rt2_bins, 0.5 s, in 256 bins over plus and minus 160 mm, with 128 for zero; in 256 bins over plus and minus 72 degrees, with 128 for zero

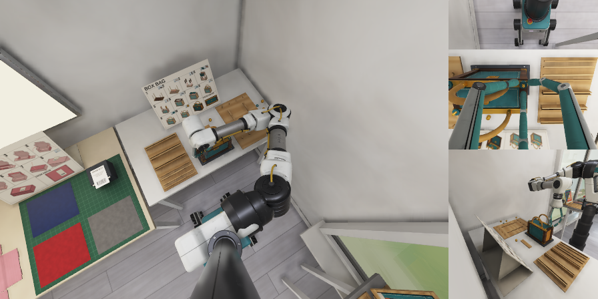R 409 -108 147, 0 1 -100, 50 87 1, 23, tips 0 -18 199, 15 9 200, -15 9 199. Base. Camera 30 -36 1129, 31 -18 -93, -50 -87 0

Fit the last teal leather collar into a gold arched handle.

0 128 128 158 128 128 128 221 128 128 128 128 128 128 128 128 128 128 128 128
